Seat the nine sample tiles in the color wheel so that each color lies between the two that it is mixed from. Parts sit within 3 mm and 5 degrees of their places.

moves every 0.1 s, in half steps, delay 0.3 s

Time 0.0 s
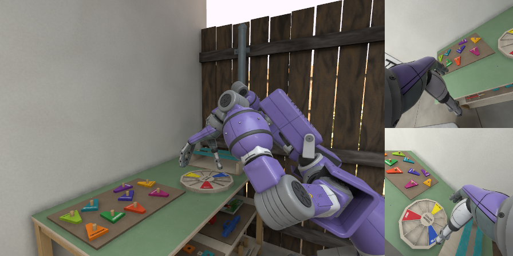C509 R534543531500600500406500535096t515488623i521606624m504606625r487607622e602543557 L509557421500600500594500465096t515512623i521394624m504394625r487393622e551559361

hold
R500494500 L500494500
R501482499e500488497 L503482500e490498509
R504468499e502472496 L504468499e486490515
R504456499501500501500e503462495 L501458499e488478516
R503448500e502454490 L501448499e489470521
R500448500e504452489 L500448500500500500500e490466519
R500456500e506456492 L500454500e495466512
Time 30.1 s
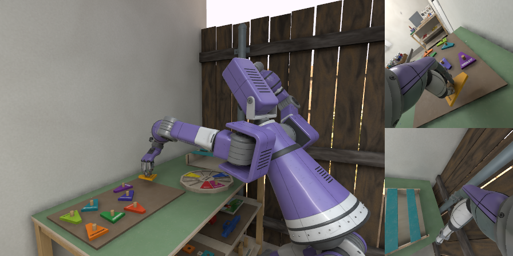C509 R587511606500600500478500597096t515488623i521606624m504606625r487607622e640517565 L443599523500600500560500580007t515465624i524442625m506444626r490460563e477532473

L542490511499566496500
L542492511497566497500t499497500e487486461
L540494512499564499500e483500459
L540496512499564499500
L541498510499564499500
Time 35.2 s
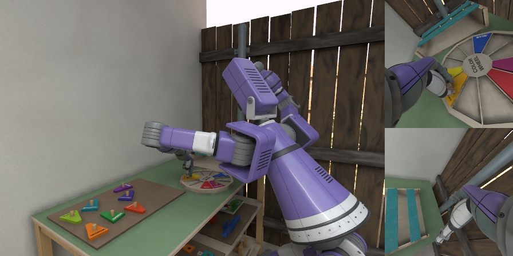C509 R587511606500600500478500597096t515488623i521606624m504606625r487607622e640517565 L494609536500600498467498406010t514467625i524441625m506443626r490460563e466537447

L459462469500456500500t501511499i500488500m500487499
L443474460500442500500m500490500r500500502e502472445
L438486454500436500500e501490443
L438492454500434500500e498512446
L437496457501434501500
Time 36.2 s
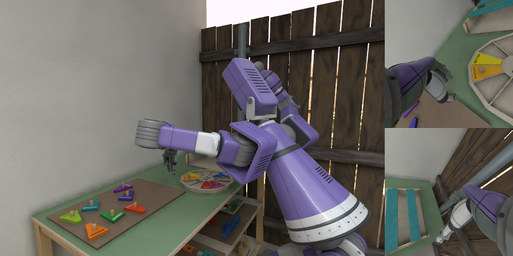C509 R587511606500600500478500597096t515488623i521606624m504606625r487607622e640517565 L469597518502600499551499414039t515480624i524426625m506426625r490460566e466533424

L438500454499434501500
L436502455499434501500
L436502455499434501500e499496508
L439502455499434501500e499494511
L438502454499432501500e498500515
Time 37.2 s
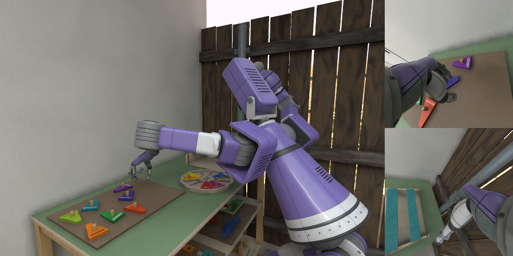C509 R587510606500600500478500597096t515488623i521606624m504606625r487607622e640517565 L436597495501600501599499515039t515480624i524426625m506426625r490460566e466533424

L477520483499476501500
L489520494499488501500
L496516498
L499508499
hold
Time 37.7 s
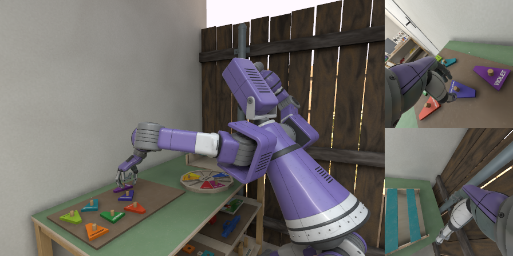C509 R587511606500600500478500597096t515488623i521606624m504606625r487607622e640517565 L424601486500600500583500555039t515480624i524426625m506426625r490460566e465535429

hold
hold
L501514501501500499500t500495500i500505500m500505500
L501528501e500504506
L500530500501500501500m500505500
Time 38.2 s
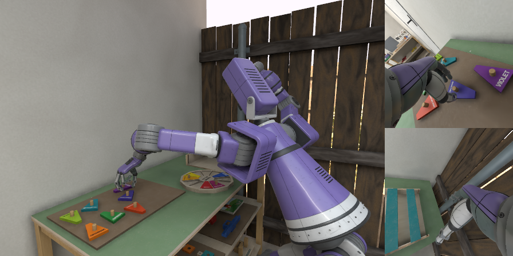C509 R587511606500600500478500597096t515488623i521606624m504606625r487607622e640517565 L424603486500600499582500557039t515480624i524426625m506426625r490460566e465536430

L500524500t500496500i500505500m500505500
L500518500m500505500
L500510500t500497500i500505500m500505500
L500506500t500497500i500505500m500505500
Lt500496500i500505500m500505500
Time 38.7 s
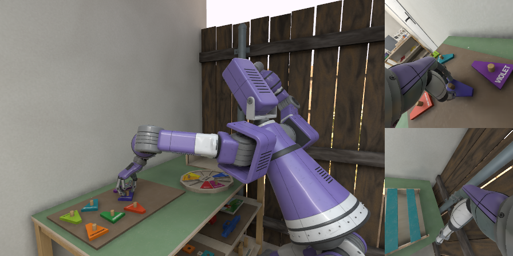C509 R587511606500600500478500597096t515488623i521606624m504606625r487607622e640517565 L424610486500600500582500557027t515475624i524433625m506433626r490460566e465538431

Li500505500m501505500
Lt500496500i500505500m501506500
Lt499496500i500505500m500506500
Lt499496500i500505500m500506500
Lt500496500i500505500m500506499
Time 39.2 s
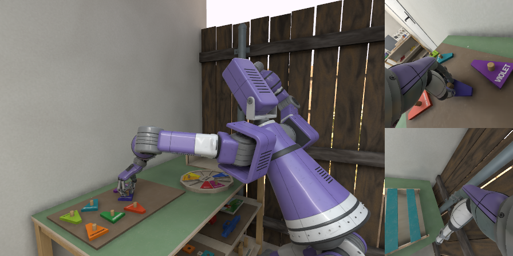C509 R587511606500600500478500597096t515488623i521606624m504606625r487607622e640517565 L424611486500600500582500557015t516470624i524440625m506441626r490460566e465539431

Lt500499500i500501500m500502499
Lt500497499i499501499r500500499
Lr500500498
hold
Lr500500498
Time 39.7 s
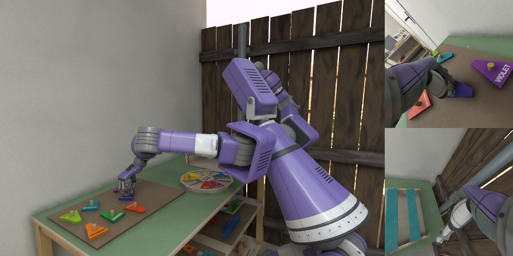C509 R587511606500600500478500597096t515488623i521606624m504606625r487607622e640517565 L424611486500600500582500557008t515468625i524444626m507446626r490460566e465539431

L500496500
L500484500
L501468501500502500500
L511452506500512500500
L523444511499526499500
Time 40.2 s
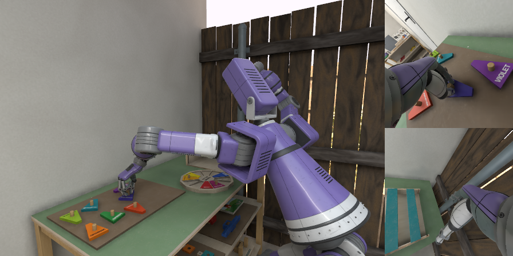C509 R587511606500600500478500597096t515488623i521606624m504606625r487607622e640517565 L424610486500600500582500557008t515468624i524444625m506446626r490460563e465539431

L541448520499546499500e508472466
L552464526499562501500
L561478529499568501500
L561486529499568499500e504514459
L559492528500568500500
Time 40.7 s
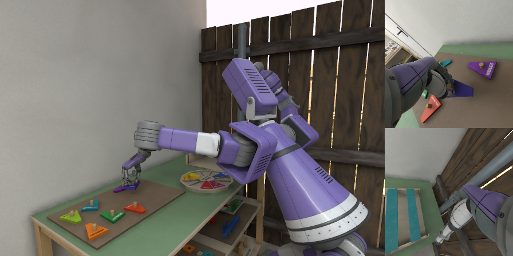C509 R587511606500600500478500597096t515488623i521606624m504606625r487607622e640518565 L430597489500600500594500534008t515468624i524444625m506446626r490460563e466534426

L559494528499570501500
L559496528499570501500
L559498528500568500500
L561500526500568500500e506506473
L561500526500568500500e506500476
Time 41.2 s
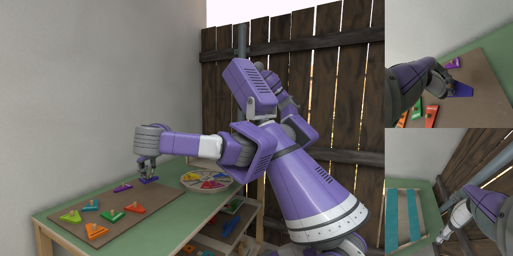C509 R587511606500600500478500597096t515488623i521606624m504606625r487607622e640517565 L448594498497600498593502463008t515468624i524444625m506446626r490460563e467536414

L559500528501566499500e505500488
L561502526501568499500e504502489
L559500525503568500500
L559500525503568500500
L559500525500568500500
